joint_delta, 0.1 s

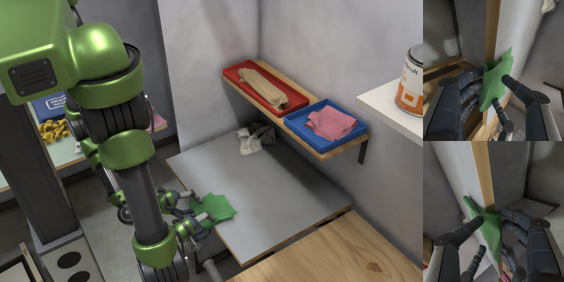R joints -84 -28 79 -103 -84 -41, 312 -90 896, 81 18 -56, -57 3 -82, 30, tips 0 -26 144, 12 21 146, -12 22 146. L joints -87 -18 76 -102 -84 -51, 313 -7 912, 82 -18 -55, 56 0 83, 27, tips 0 23 146, 12 -21 147, -12 -21 146. Torso joints 816. Base. Camera -50 -884 1997, 35 68 -64, 86 -50 -7

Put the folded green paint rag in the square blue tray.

R514490524492513489497t500502501i500500501m500500501 L498498507501499495499t500500500i500499500m500500500 B500500500
